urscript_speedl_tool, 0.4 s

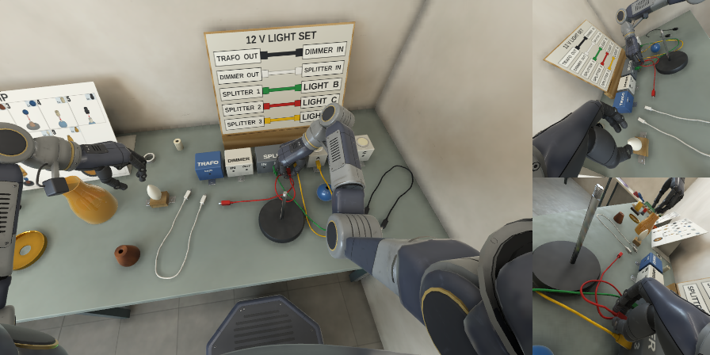R 75 642 437, 1 100 0, -99 1 -14, 6, tips 15 34 124, 23 54 125, 6 57 125, -10 42 56, -22 42 51. L -335 501 320, 0 100 0, -73 0 -68, 28, tips 15 -25 125, 24 -68 126, 6 -69 125, -10 -40 66, -21 -39 60. Base. Camera 688, 0 84 55, 100 0 0

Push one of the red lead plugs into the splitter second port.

speedl(in_tool([-0.003, 0.004, -0.001, 0.00, 0.00, 0.00]), a=5) # right
rq_move(255) # right
set_thumb([0.000, 0.000, 0.000]) # right
set_index([0.000, 0.000, 0.000]) # right
set_middle([0.000, 0.000, 0.000]) # right
set_ring([0.000, 0.000, 0.000]) # right
set_little([0.000, 0.000, 0.000]) # right
speedl(in_tool([0.000, 0.000, 0.000, 0.00, 0.00, 0.00]), a=5) # left
rq_move(179) # left
set_thumb([0.000, 0.000, 0.000]) # left
set_index([0.000, 0.000, 0.000]) # left
set_middle([0.000, 0.000, 0.000]) # left
set_ring([0.000, 0.000, 0.000]) # left
set_little([0.000, 0.000, 0.000]) # left
set_base([0.000, 0.000, 0.000])
